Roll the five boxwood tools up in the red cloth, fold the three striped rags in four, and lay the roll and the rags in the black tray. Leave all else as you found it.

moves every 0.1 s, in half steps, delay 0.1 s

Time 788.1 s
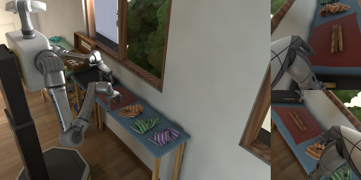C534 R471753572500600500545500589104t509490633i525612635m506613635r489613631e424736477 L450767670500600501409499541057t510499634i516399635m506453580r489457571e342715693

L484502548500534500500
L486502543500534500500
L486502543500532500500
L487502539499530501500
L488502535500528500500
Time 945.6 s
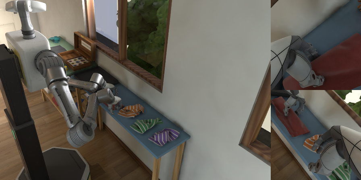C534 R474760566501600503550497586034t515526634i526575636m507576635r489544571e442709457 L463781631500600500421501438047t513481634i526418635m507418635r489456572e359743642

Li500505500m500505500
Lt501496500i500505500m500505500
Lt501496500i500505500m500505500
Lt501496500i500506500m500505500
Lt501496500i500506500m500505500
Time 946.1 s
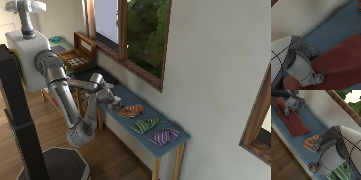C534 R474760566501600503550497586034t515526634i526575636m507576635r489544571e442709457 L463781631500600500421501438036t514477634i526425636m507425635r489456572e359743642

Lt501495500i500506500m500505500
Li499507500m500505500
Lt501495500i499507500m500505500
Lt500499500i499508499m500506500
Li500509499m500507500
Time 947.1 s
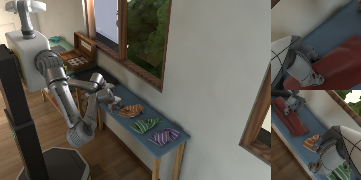C534 R474760566501600503550497586034t515526634i526575636m507576635r489544571e442709457 L464780631501600500421501438029t513482635i527437636m507435636r489456572e359743642

Lt502485498
Lt502485498r500500497
Lt502485498r500500497
Lt502487498r500500497
Lt502486498r500499497
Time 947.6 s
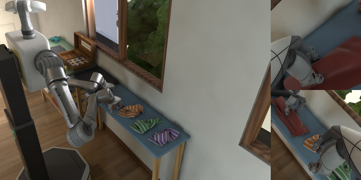C534 R474760566501600503550497586034t515526634i526575636m507576635r489544571e442709457 L464780631501600501421501438027t514480635i526437637m507436636r489456567e359743642

Lt502486498
Lt502486498
Lt502486498
Lt502486498
Lt502487498
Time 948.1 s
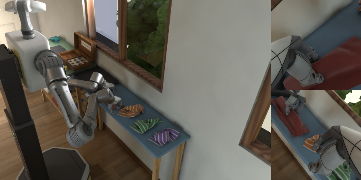C534 R474760566501600503550497586034t515526634i526575636m507576635r489544571e442709457 L464779631501600501421501438025t514479635i526439636m507437635r489455565e359743642

Lt502486498
Lt502486498
Lt502486498
Lt502486498i499505498
Lt502486498m500505499
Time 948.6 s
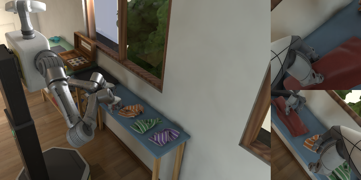C534 R474760566501600503550497586034t515526634i526575636m507576635r489544571e442709457 L464779631501600501421501438024t514479635i526439636m507437635r489455565e359743642

Lt502486498
L497508500
R497498500 L497506500
L497502500t502486498
L496498499t502486498
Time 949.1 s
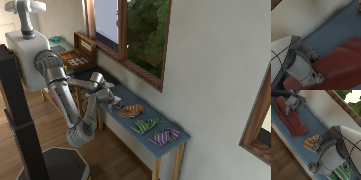C534 R474760566501600503550497586034t515526634i526575636m507576635r489544571e442709457 L464779631501600501421501438024t514479635i526439636m507437636r489455565e360743642

L497494500t502487498
L496490502t501488498i499505498
L497490500t501490498i499505499m500506498
L497488500t500492498i499504499r500499499
L500484500501500499500t500492499i499505499m500504499r500499498
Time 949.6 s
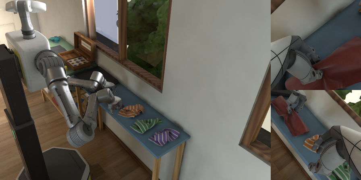C534 R474760566501600503550497586034t515526634i526575636m507576635r489544571e442709457 L464777631500600500422501438009t516468633i525443635m507441635r489455565e360743642

L499484501t500491498i499506498m499505498r500499498
L499484501503500497500t500492498r500499498e505496507
L499482501502500494500t500492498i499506499m499505499r500499498e503496508
L499480501502500494500t500492498
L499482501504500496500t500493498
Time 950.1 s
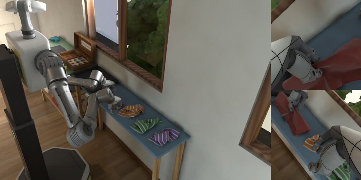C534 R474760566501600503550497586034t515526634i526575636m507576635r489544571e442709457 L464773632503600502422504438004t516465633i525446635m506444635r489453561e360742643

L499482501504500496500t501490498i499507498m500505498
L499484501504500496500t501490498
L499486501504500496500t501489498m500505498r500500499
L497488500504500496500t501488497m500505498
L497492500t501487497i498507498m500506498
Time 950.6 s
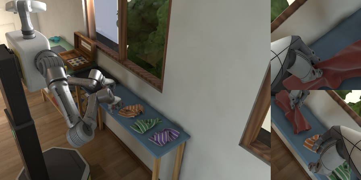C534 R474760566501600503550497586034t515526634i526575636m507576635r489544571e442709457 L465770632507600506422509438003t516466634i526447635m506445635r489453560e360742643

L497496500t501487496
L499496501t501487496i497507497
Lt501486496m499506497
Lt501485496
Lt502485497i498506498
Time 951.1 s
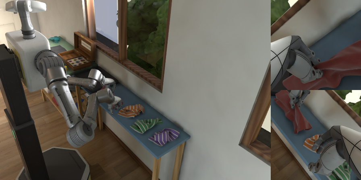C534 R474760566501600503550497586034t515526634i526575636m507576635r489544571e442709457 L465769632508599506422510438004t516468634i525448635m507447635r489453560e360742643

Lt502485497
Lt502484496
Lt502485496
Lt502485496
Lt502485496
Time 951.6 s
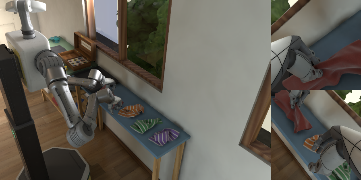C534 R474760566501600503550497586034t515526634i526575636m507576635r489544571e442709457 L465769632508599506422510438003t516467635i525448635m506447635r489453560e360742643

Lt502485496
Lt502485496
Lt502485496
Lt502485496
Lt502485496
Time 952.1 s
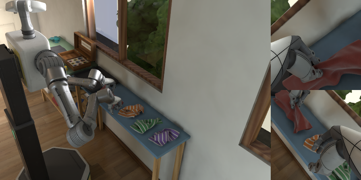C534 R474760566501600503550497586034t515526634i526575636m507576635r489544571e442709457 L465769632508599506422510438003t516467635i525448635m506447635r489453560e360742643

Lt502485496
Lt502485496
Lt502485496
L497492500t502485496
L500486500500504500500t502485496
L501478501499508501500t502485496
L503474503499510501500t502485496
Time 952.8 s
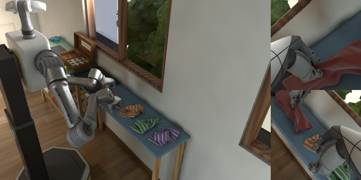C534 R474760566501600503550497586034t515526634i526575636m507576635r489544571e442709457 L465767632508600506421510440003t516467635i525448635m506447635r489453560e360742644

L503470503499510501500t502485496
L504472501497512503500t502485496e513488522
L504476501497514503500t502485496e512484532
L503482503499514501500t502485496e511482536
L503488503499514501500t502485496e508482539
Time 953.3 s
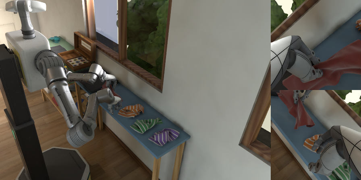C534 R474760566501600503550497586034t515526634i526575636m507576635r489544571e442709457 L466761633506600504415507449003t516467635i525448635m506447635r489453560e363739649

L504494501499516501500t502485496e508484536
L504496501499518501500t502485496
L506494500499518499500t502485496
L506494500499520499500t502485496
L507496498499522501500t502485496
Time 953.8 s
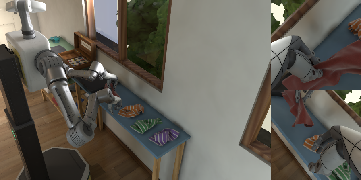C534 R474760566501600503550497586034t515526634i526575636m507576635r489544571e442709457 L468760633506600502408506462003t516467635i525448635m506447635r489453560e364736657

L507496498499522501500t502485496
L508496499499522501500t502485496e504490514
L507496498500524500500t502485496
L508496497500526500500t502485496
L508496497500526500500t502485496
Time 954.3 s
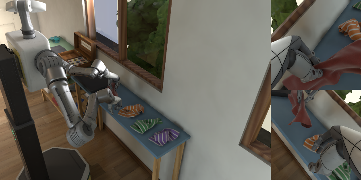C534 R474760566501600503550497586034t515526634i526575636m507576635r489544571e442709457 L471760632505600501402505483003t516467635i525448635m506447635r489453560e365733661

L508496499499524501500t502485496
L507496498497524500500t502485496
L508496497499524499500t502485496
L508496497500524500500t502485496
L507498495499524501500t502485496
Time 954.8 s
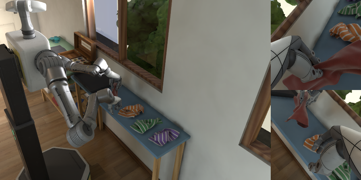C534 R474760566501600503550497586034t515526634i526575636m507576635r489544571e442709457 L474759631504600500400504505003t516467635i525448635m506447635r489453560e367728668

L507498495499524501500t502485496
L507498495500522500500t502485496
L507496495500522500500t502485496
L507496495500522500500t502485496
L508498494500524500500t502485496
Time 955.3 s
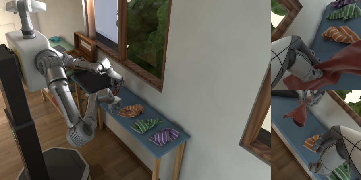C534 R474760566501600503550497586034t515526634i526575636m507576635r489544571e442709457 L476759630503600499403503526003t516467635i525448635m507447635r489453560e370723672

L508498494499524501500t502485496
L509498492499524501500t502485496
L509498492500524500500t502485496
L509500492500526500500t502485496
L509500492500526500500t502485496
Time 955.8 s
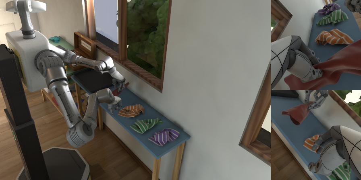C534 R474760566501600503550497586034t515526634i526575636m507576635r489544571e442709457 L479760628502600499411502546003t516467635i525448635m506447635r489453560e375717676

L509498492500524500500t502485496
L508500491501524501500t502485496
L508500491501524501500t502485496
L508500491500522500500t502485496
L507502493499520501500t502485496
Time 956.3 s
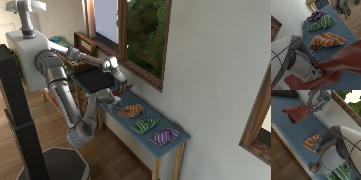C534 R474760566501600503550497586034t515526634i526575636m507576635r489544571e442709457 L482761626501600500424501565003t516467635i525448635m506447635r489453560e382710677

L507500493499518501500t502485496
L507500493500516500500t502485496
L505500494500516500500t502485496
L504502496500512500500t502485496
L503502497500510500500t502485496
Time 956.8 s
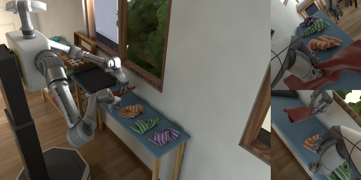C534 R474760566501600503550497586034t515526634i526575636m507576635r489544571e442709457 L484762624500600499435501576003t516467635i525448635m506447635r489453560e387706675

L500502497t502485496
L499502499500504500500t502485496
L496504502t502485496
L493506505t502485496
L491508508t502485496
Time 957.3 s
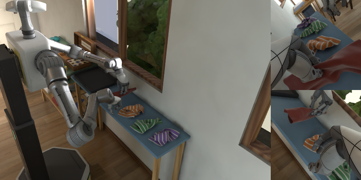C534 R474760566501600503550497586034t515526634i526575636m507576635r489544571e442709457 L485763623500600499438500579003t516467635i525448635m506447635r489453560e389705674

L491510510t502485496
L489510512t502485496
L488510511t502485496
L488508511t502485496
L487508512t502485496
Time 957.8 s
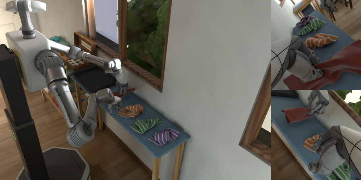C534 R474760566501600503550497586034t515526634i526575636m507576635r489544571e442709457 L483766626500600499438501579003t516467635i525448635m506447635r489453560e387706675

L487506515t502485496
L487504515t502485496
L485502516t502485496
L484502518t502485496
L483504519t502485496
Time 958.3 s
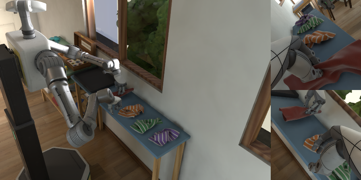C534 R474760566501600503550497586034t515526634i526575636m507576635r489544571e442709457 L480768630500600499438501579003t516467635i525448635m506447635r489453560e384707678

L483504519t502485496
L481504521t502485496
L481502521t502485496
L481502521t502485496
L481502521t502485496
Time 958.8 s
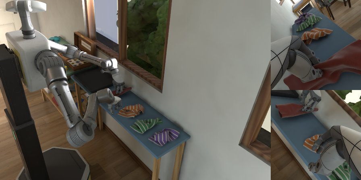C534 R474760566501600503550497586034t515526634i526575636m507576635r489544571e442709457 L476770635500600499438501579003t516467635i525448635m506447635r489453560e379708681

L483502519501500501500t502485496
L483502519t502485496
L484502518t502485496
L487502515t502485496
L488500513t502485496
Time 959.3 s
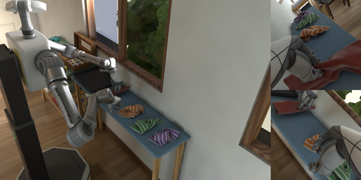C534 R474760566501600503550497586034t515526634i526575636m507576635r489544571e442709457 L472771640499600500438500579003t516467635i525448635m506447635r489453560e375708684

L489500509t502485496e495494509
L492498506t502485496
L495498503t502485496
Lt502485496
Lt502485496
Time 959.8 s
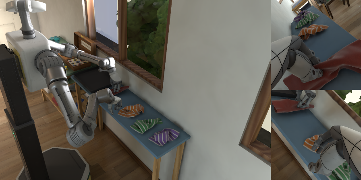C534 R474760566501600503550497586034t515526634i526575636m507576635r489544571e442709457 L470771642499600500438500579003t516467635i525448635m506447635r489453560e374708686

Lt502485496
Lt502485496
L496498502t502485496
L495498506t502485496
L492498509t502485496
L488500513t502485496
L483500517t502485496
L484502518t502485496
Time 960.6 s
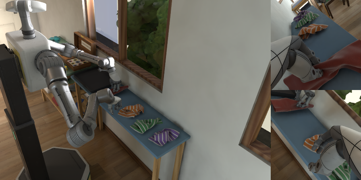C534 R474760566501600503550497586034t515526634i526575636m507576635r489544571e442709457 L469771644499600500438500579003t516467635i525448635m506447635r489453560e372708687

L485502516t502485496
L485504516t502485496
L485504514t502485496
L487504512t502485496
L487504512t502485496
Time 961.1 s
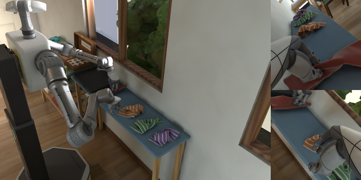C534 R474760566501600503550497586034t515526634i526575636m507576635r489544571e442709457 L466773648499600500438500579003t516467635i525448635m506447635r489453560e368708689

L489504512t502485496
L491504510t502485496
L492506509t502485496
L491506508t502485496
L492506506t502485496
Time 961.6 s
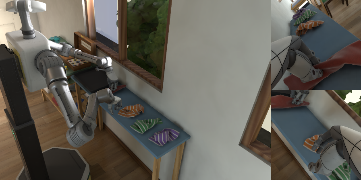C534 R474760566501600503550497586034t515526634i526575636m507576635r489544571e442709457 L464774651499600500438500579003t516467635i525448635m506447635r489453560e366708690

L493504505t502485496
L495504503t502485496
L495502503t502485496
Lt502485496
Lt502485496
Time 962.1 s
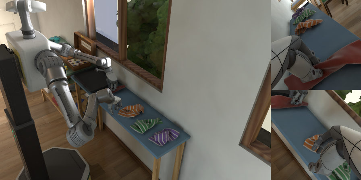C534 R474760566501600503550497586034t515526634i526575636m507576635r489544571e442709457 L463776652499600500438500579003t516467635i525448635m506447635r489453560e365708690

Lt502485496
Lt502485496
Lt502485496
Lt502485496
L499500501t502485496
L497502503t502485496
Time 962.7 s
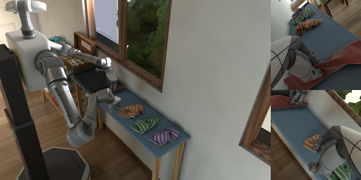C534 R474760566501600503550497586034t515526634i526575636m507576635r489544571e442709457 L463776652499600500438500579003t516467635i525448635m506447635r489453560e365708690

L495504503t502485496
L493506505t502485496
L493506505t502485496
L493506505t502486496
L493506505t501487496m500504498
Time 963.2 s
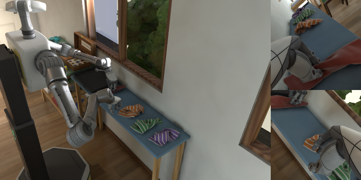C534 R474760566501600503550497586034t515526634i526575636m507576635r489544571e442709457 L462777653500600500438500579003t516467635i525448635m506447635r489453560e365709690

Lt502485496m500505498r500500501
Lt501488497i499505498m500504498
Lt501489498m499503499r500501502
Lt501489497i499504498r500501502
L497502500t502486497i498504498m499504498
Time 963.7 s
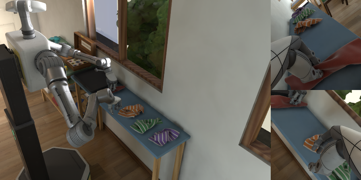C534 R474760566501600503550497586034t515526634i526575636m507576635r489544571e442709457 L462777653499600500438500579004t515469635i526449635m507447635r489454562e364709690

Lt502486497i499503499m500503498
Lt501492498i501494502m501495500r500501503
Lt500501499i502483502m501483501r500501506
Lt499507499i500478501m500483500r500501506
Lt498510500i499480500m500482500r500501506
